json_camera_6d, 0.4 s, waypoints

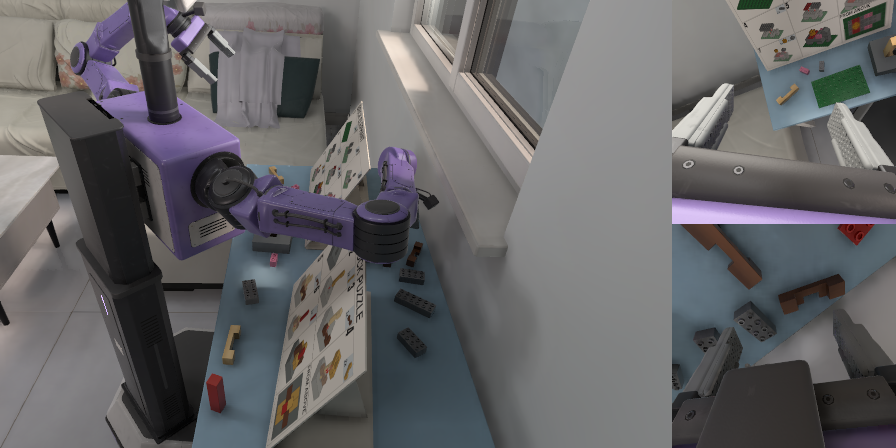R 179 30 1186, 18 80 58, 51 -58 64, 94. L -309 -423 1227, 62 55 56, -35 83 -43, 94. Base. Camera 822, 7 -80 -60
{"right": {"position": [0.179, 0.030, 1.186], "rotation": [-0.843, -0.177, 0.509, 0.507, -0.577, 0.640], "gripper": 0.094}, "left": {"position": [-0.309, -0.423, 1.227], "rotation": [0.700, -0.072, -0.710, -0.351, 0.832, -0.430], "gripper": 0.094}, "base": [0.000, 0.000, 0.000]}

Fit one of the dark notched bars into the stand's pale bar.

{"right": {"position": [0.219, 0.045, 1.233], "rotation": [-0.877, -0.008, 0.480, 0.410, -0.532, 0.741], "gripper": 0.093}, "left": {"position": [-0.309, -0.423, 1.228], "rotation": [0.700, -0.072, -0.710, -0.351, 0.831, -0.431], "gripper": 0.094}, "base": [0.000, 0.000, 0.000]}
